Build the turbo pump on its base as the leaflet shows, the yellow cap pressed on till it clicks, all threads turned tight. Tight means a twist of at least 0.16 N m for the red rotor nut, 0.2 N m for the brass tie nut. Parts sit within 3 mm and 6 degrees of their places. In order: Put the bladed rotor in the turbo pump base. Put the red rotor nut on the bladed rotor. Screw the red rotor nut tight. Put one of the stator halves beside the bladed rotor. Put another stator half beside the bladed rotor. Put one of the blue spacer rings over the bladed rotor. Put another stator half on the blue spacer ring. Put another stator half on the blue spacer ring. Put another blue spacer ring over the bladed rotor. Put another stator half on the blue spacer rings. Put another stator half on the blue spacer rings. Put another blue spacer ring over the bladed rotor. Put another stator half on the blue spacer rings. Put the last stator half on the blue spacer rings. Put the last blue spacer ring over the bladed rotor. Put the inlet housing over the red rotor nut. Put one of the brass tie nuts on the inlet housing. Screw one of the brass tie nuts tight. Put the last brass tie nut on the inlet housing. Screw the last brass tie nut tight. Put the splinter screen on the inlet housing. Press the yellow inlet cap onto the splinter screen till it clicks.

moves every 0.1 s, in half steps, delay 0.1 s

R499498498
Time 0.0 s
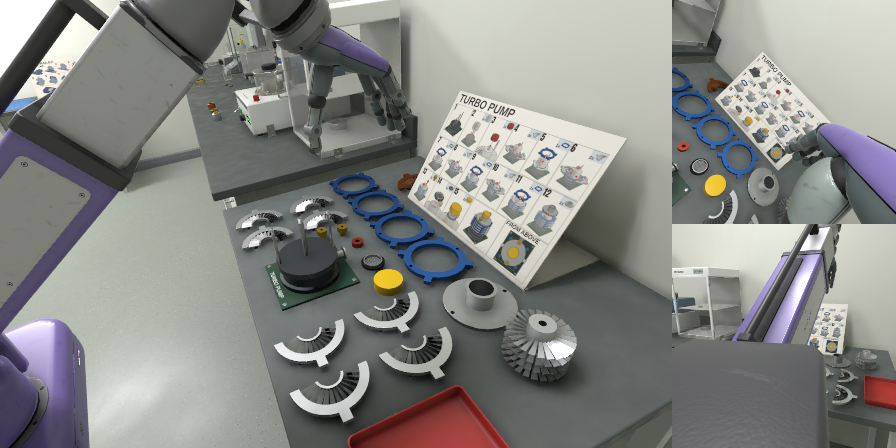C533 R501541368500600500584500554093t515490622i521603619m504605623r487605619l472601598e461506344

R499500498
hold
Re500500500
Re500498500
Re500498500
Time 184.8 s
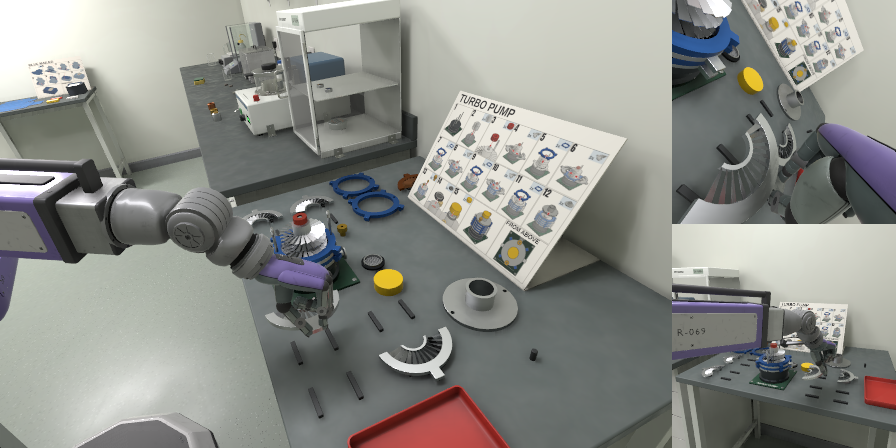C533 R481605346511594468594500533000t514536621i516559622m507532570r492528564l483531556e425556352

R512460590500494500500
R513474598500494500500
R512486587502494499500
R508490567
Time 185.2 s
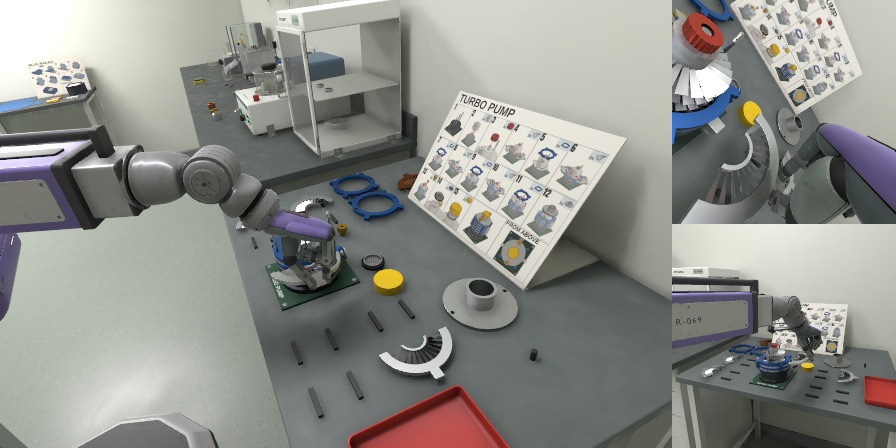C533 R483598364512594468593500536000t514536621i516559622m507532570r492528564l483531556e427549364

R505494538
hold
hold
Rt509541473r500501498
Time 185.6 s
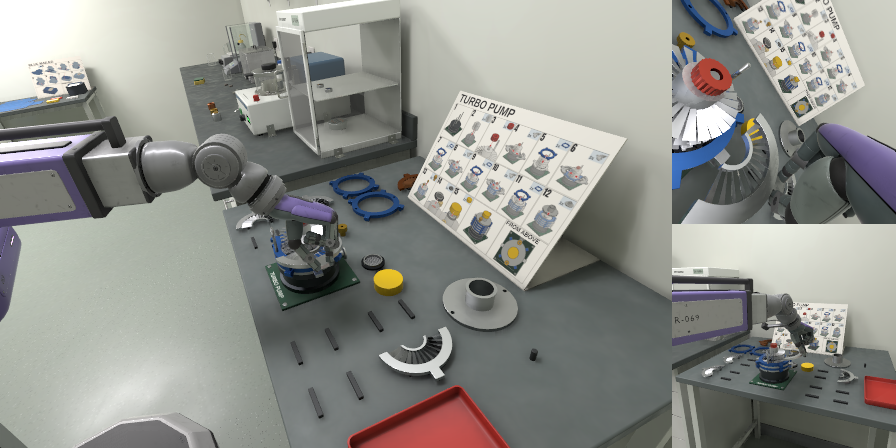C533 R484597371513594468593500537000t514536621i516559622m507532570r492528564l483531556e428548371

hold
R497504502500502500500
R497514510500506497500
R494522516500510497500
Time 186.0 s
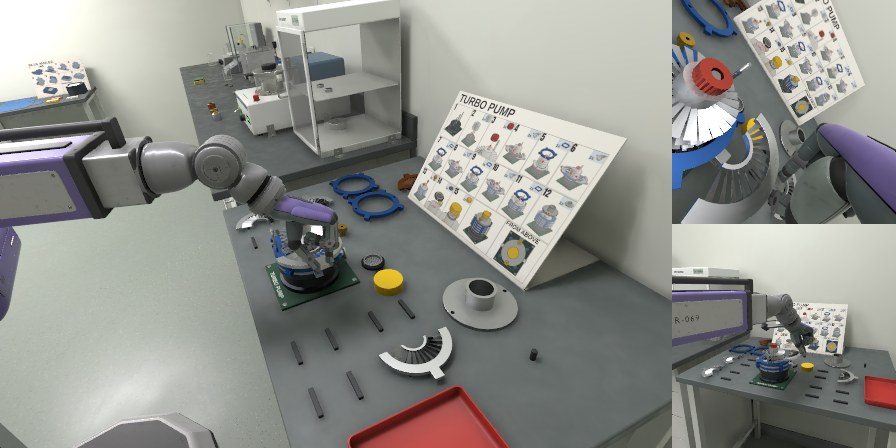C533 R484598371513594468593499536000t515536621i516559622m507532570r492529564l483531556e428548371

R495526518500510497500
R496526515500508497500
R497526507502504499500
R498520501
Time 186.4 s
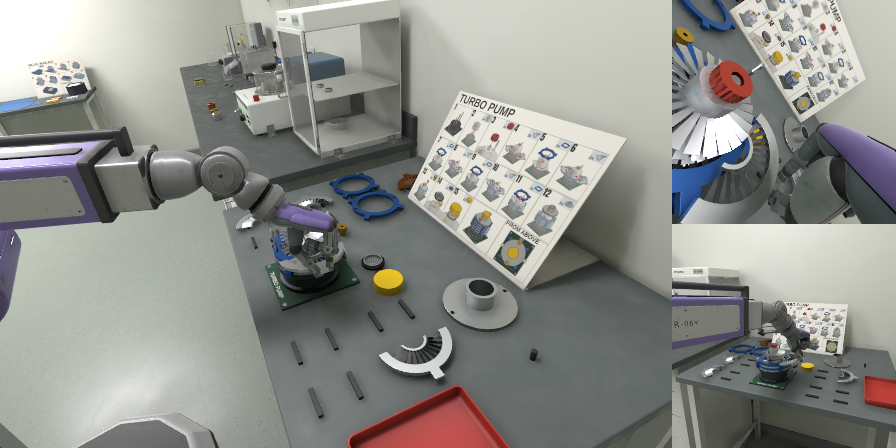C533 R484603374513594468595497530000t515536621i516559622m507532570r492529564l483531556e427553375

R499510498
hold
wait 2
R498498501t510541473i509458476
R498498504
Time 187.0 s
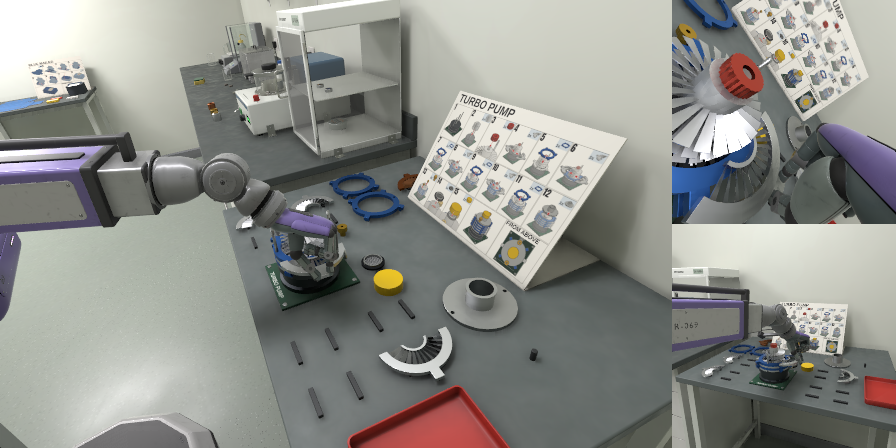C533 R483605374513594468595497530000t515536621i517559622m507532570r492529564l483531556e427555375

R496498508498498501500
R495500511
R495500511
R494500509
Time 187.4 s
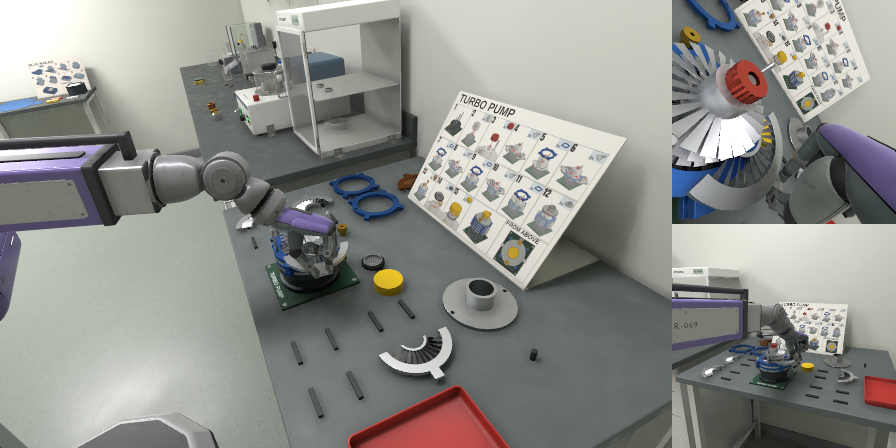C533 R483605376512594468595498531000t518536621i516560622m507532570r492529564l483531556e427555376

R494498509
R494498512t505540474i510457475
R494498512
R494500512
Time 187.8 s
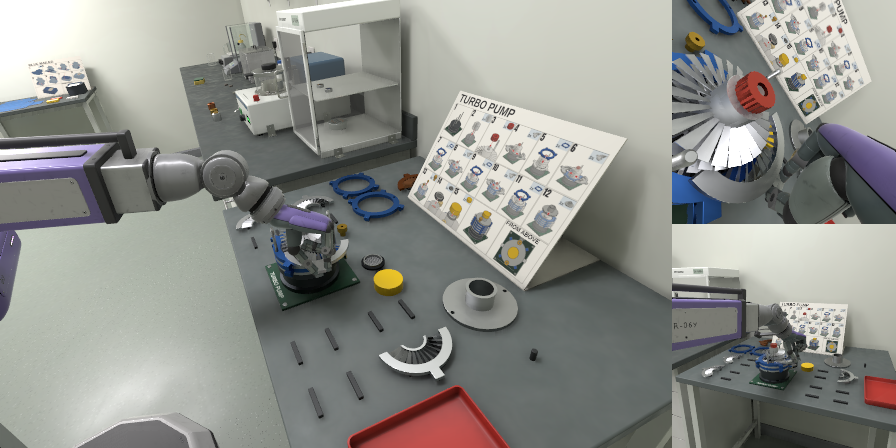C533 R482605378512594468595498531000t519537621i516560622m507532570r492529564l483531556e426555378

R495500511
R495498511
R495498511
R494498512t504539475
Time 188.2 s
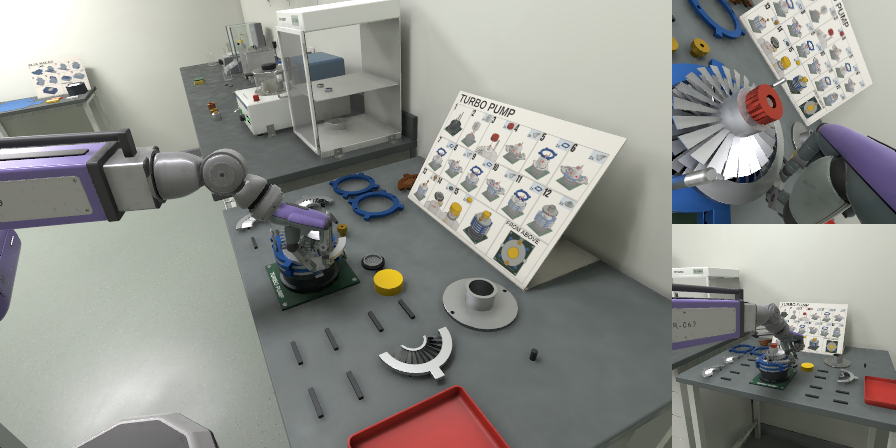C533 R481605380512594468595498531000t518537621i516561622m507532570r492529564l483531556e425555380

R495500511
R494500512
R500498497
hold
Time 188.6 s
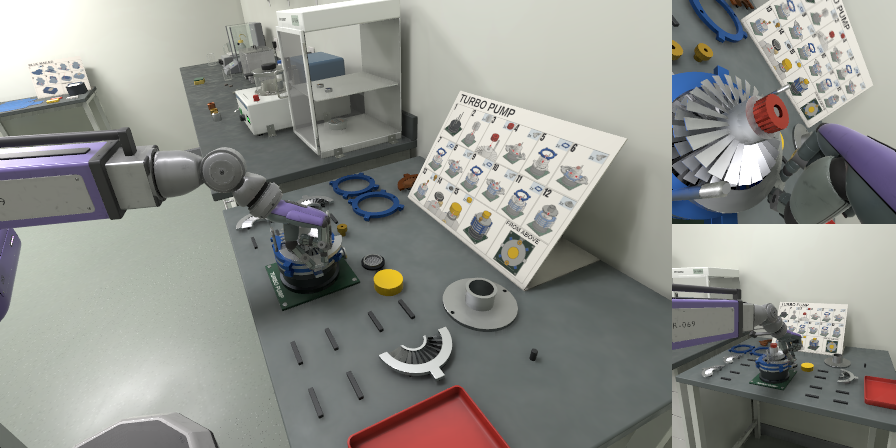C533 R480605382512594468595498531000t516537621i516561622m507532570r492529564l483531556e424555382

hold
hold
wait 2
R501500492
R504500485
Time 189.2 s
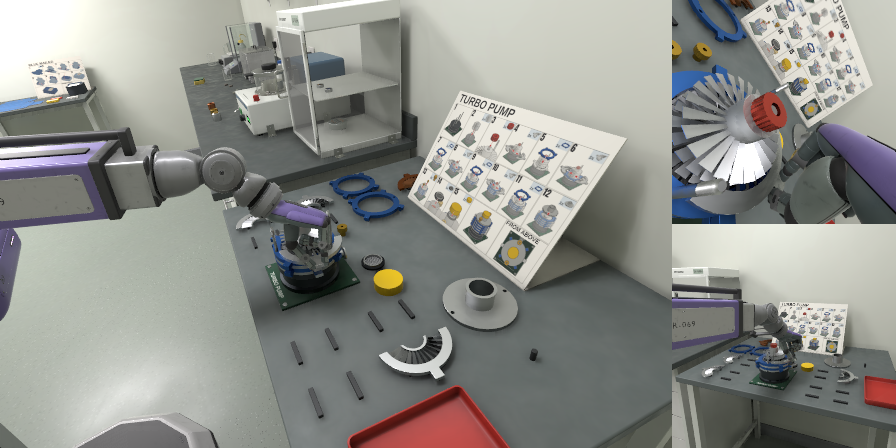C533 R481605382512594468595498531000t516537621i516561622m507532570r492529564l483531556e424555381

R505498482
R506498484i510455474
R503498490
hold
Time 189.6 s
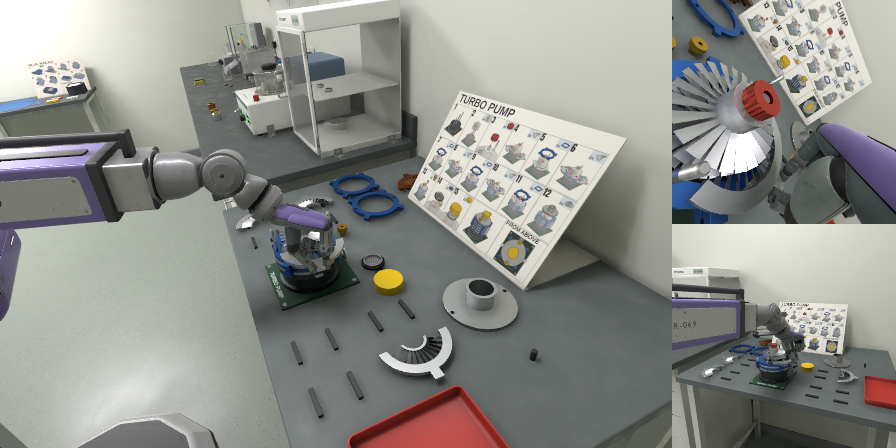C533 R482605379512594468595498531000t516537621i516561622m507532570r492529564l483531556e425555379

hold
R499498498
R501498494500498500500
R502498489500494500500
R504498488500492500500
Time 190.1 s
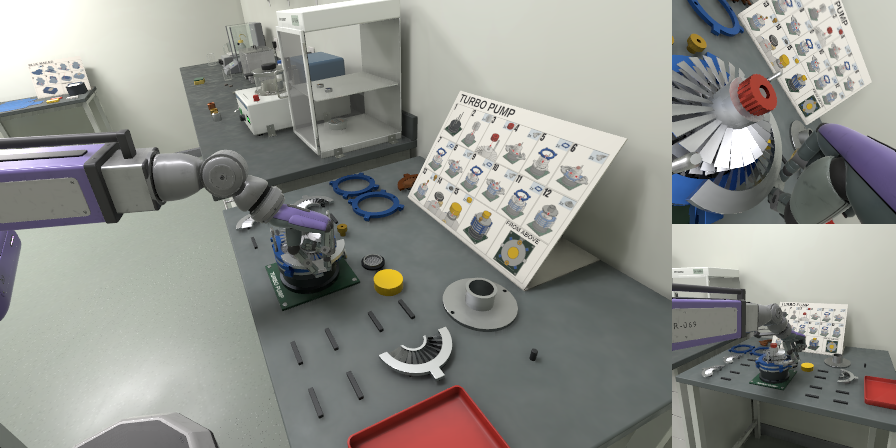C533 R482605378513594468595498532000t516537621i516561622m507532570r492529564l483531556e426555378

R502498486500490500500
R502498486500490500500
R502498489501490502500
R499498496
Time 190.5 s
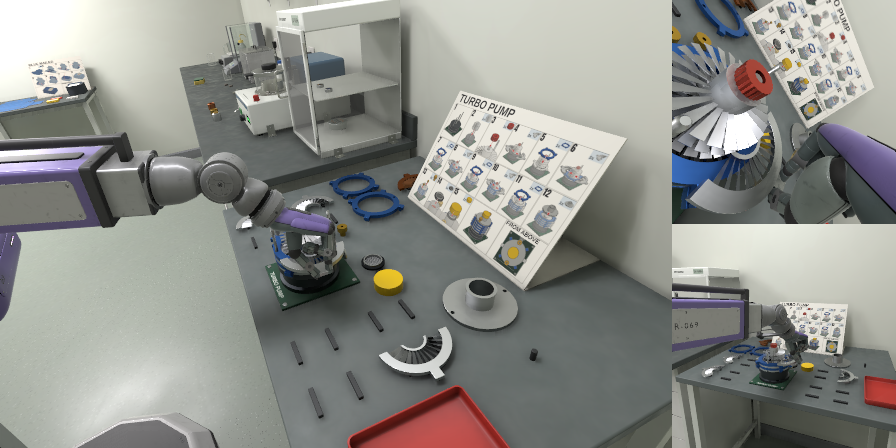C533 R483605375515594469592498538000t516537621i516561622m507532570r492529564l483531556e426555375

R496498505
R494498509
R494498512
R494500512t505538475
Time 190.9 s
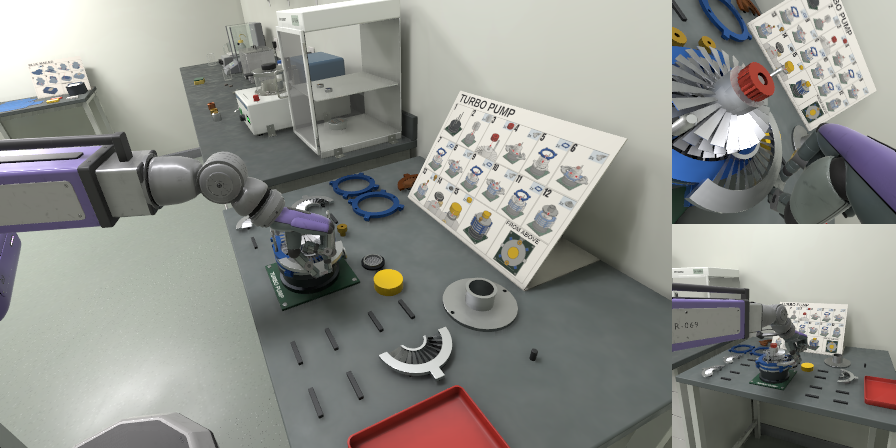C533 R482605376514594469592499540000t516537621i516561622m507532570r492529564l483531556e426555374

R494500512
R495500511
R495498511
R494498512
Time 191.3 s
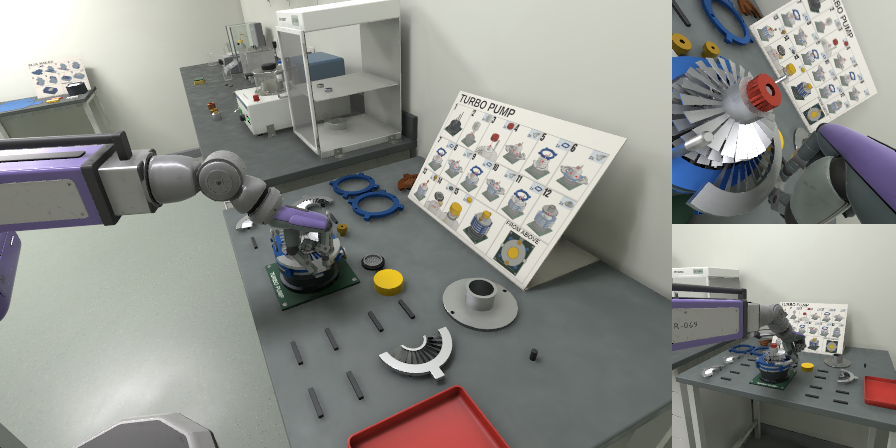C533 R481605379514594469592499540000t515537620i516561622m507532570r492529564l483531556e425555376

R494498512
R495498511
R495498511
R494498512
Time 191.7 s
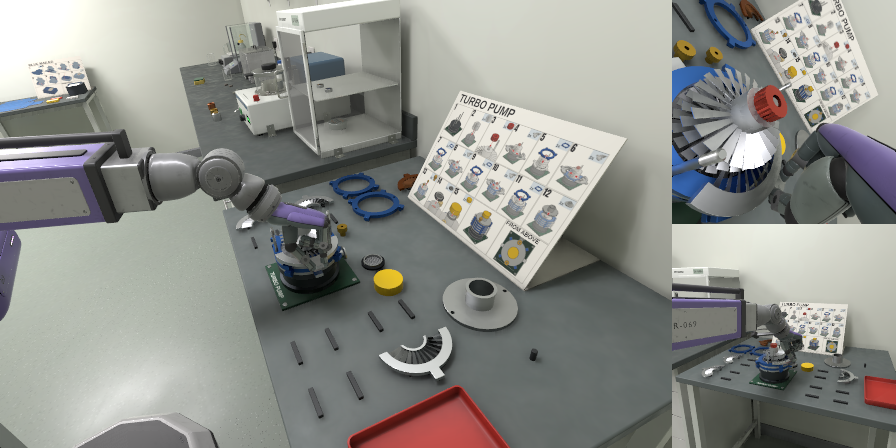C533 R480605381514594469592499540000t515537620i516561622m507532570r492529564l483531556e424555378

R494500512
R495500511
R495498511
R495498511
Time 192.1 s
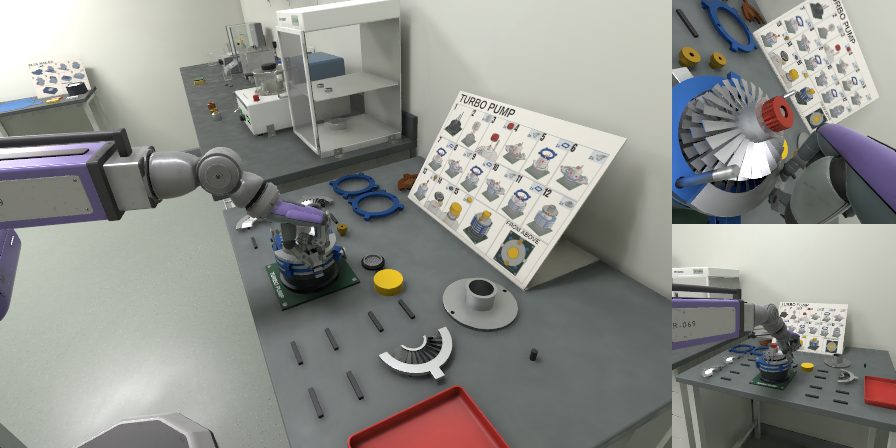C533 R479605383514594469592499540000t515537620i516561622m507532570r492529564l483531556e423555380

R494498509
hold
hold
hold
Rt503523489i505472489r500500499
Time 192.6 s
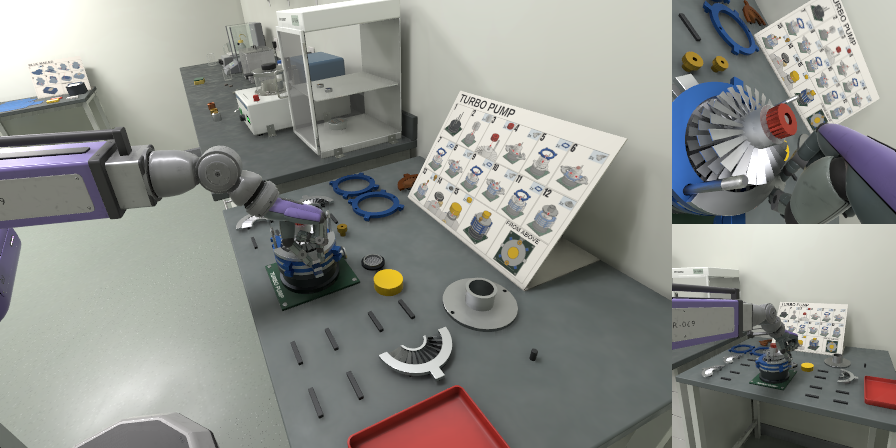C533 R479605385514594469592499540000t515537620i516561622m507532570r492529564l483531556e423555381

R500498497t500502499i500497499r500500499
Rt500499500i500501500r499500500
Ri500501500r499500500
Rr500500499
Rt500500499i500501500r500500499
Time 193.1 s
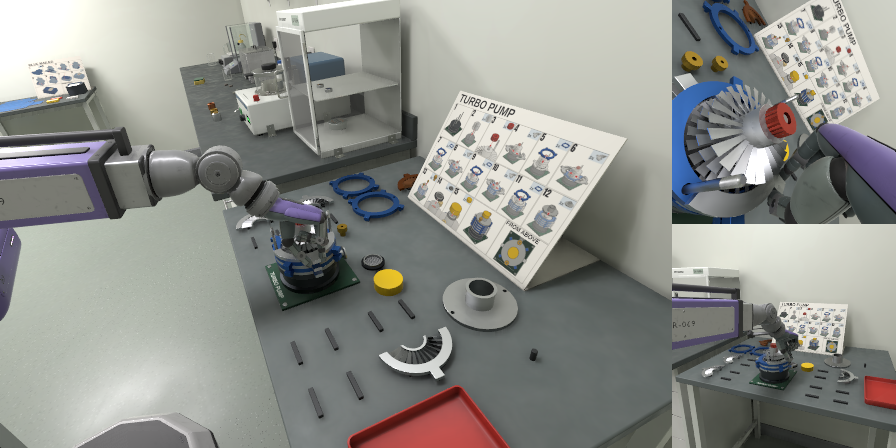C533 R479605384514594469592499540000t515534621i516563622m507532570r492529564l483531556e423555381

Rt500497499i499504500
Rt500491500i499508501m500501507r500500503l500500506
Rt500491501r499501509l500500505
Rt500494501i500502500m499503512l500501507
R504488485t500498501l500500507
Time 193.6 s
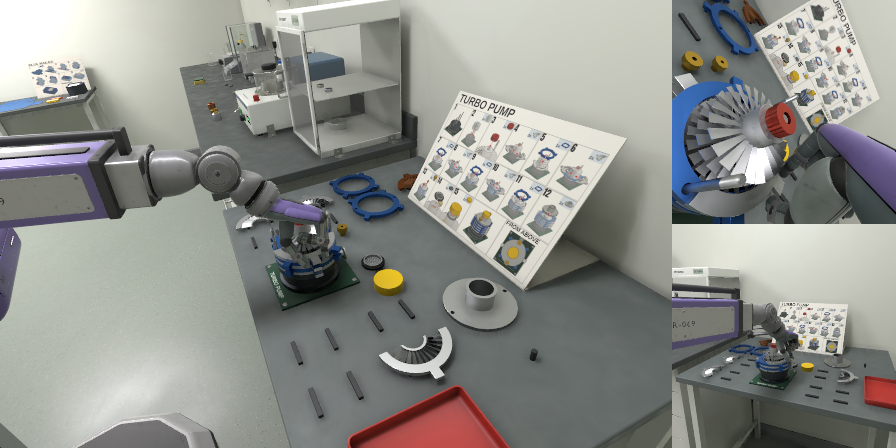C533 R479605384514594469592499540009t515528621i515571623m507533575r492529568l482531560e423555381

R511472470t500500501i500498500r500502506l500501508
R510444473m500501503r500501503l500500505
R504418488m500501503r500501503l500501504
R495406511m500501503
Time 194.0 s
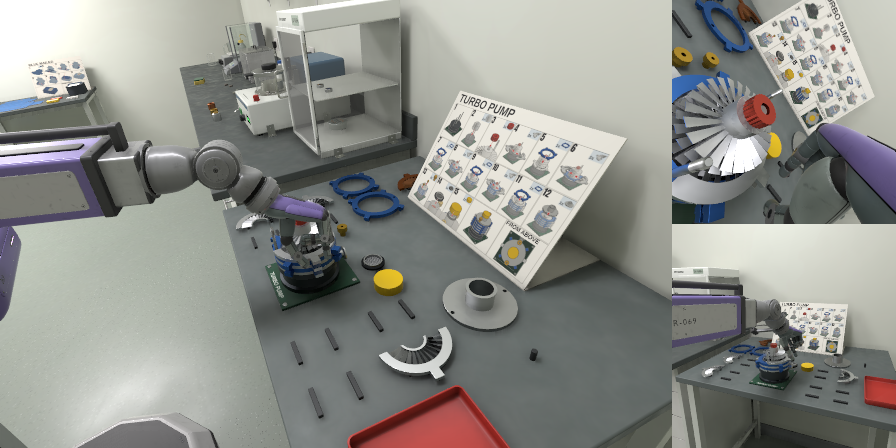C533 R480600381514594470592499540012t515526622i515569623m506535583r491531577l482531568e424550378

R490410527l500501502
R480438558
R468472586
R461504605
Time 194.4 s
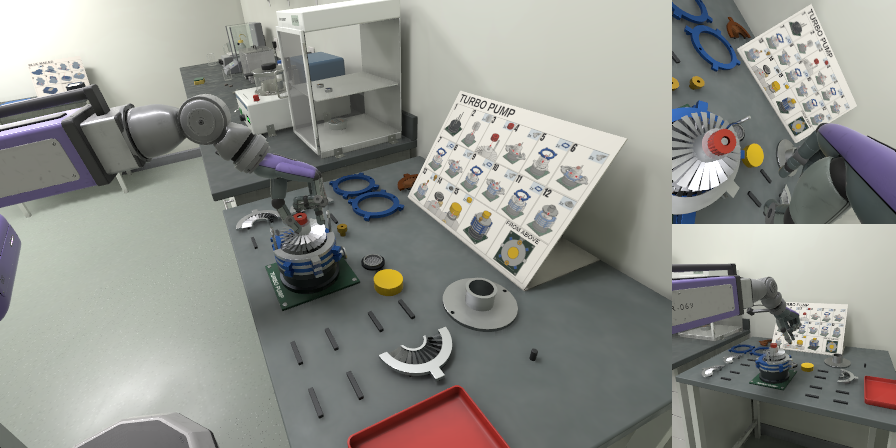C533 R479584386515594470592499540012t515526622i515569623m506536586r491531578l482532570e423537382

R460520611500502500500m500500501
R459526609
R458528610
R454528608
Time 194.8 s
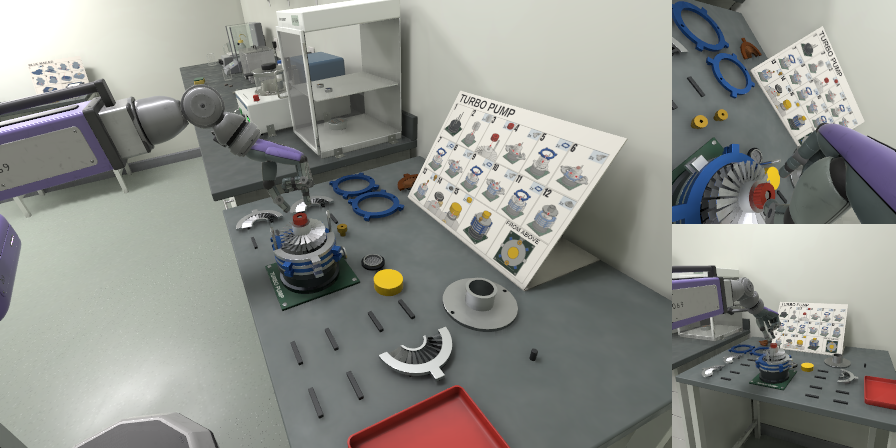C533 R471586407514594469592499539012t515526622i515569623m506536587r491531578l482532570e416539399

R451528608501500502500
R446528604
R444528601
R437528595
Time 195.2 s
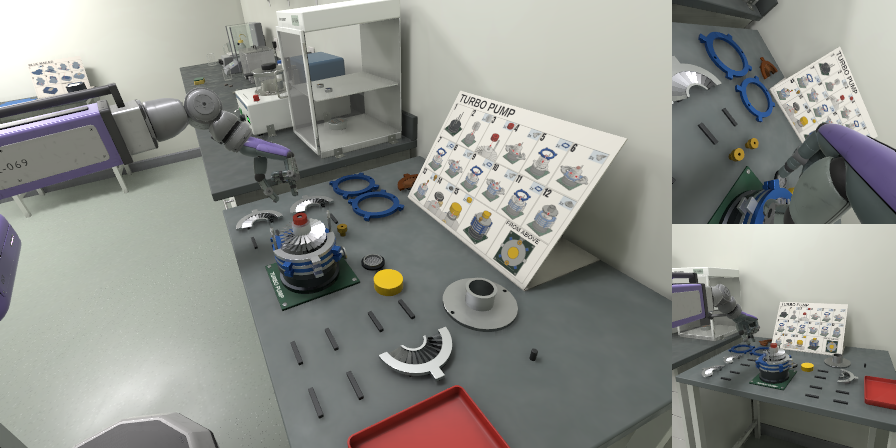C533 R461592428514594469592499538012t515526622i515569623m506536587r491531578l482532570e409544417

R433528596501500502500
R431528593
R429528591501502502500
R427532588
